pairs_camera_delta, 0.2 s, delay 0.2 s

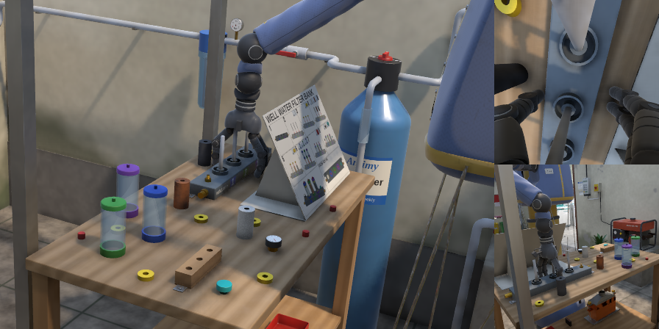R -28 1 2190, -12 93 35, 95 22 -24, 115, tips 0 -70 177, 15 68 178, -15 68 178. Base. Camera 798, 8 -93 -35

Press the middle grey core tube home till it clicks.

position x=-2 y=+1 z=+2 rotation rx=-0.1 ry=+0.0 rz=-0.1 grip=+1 index index_x=+0 index_y=+0 index_z=+0 middle middle_x=+0 middle_y=+1 middle_z=+0 | base forward=+0 left=+0 turn_left=+0.1
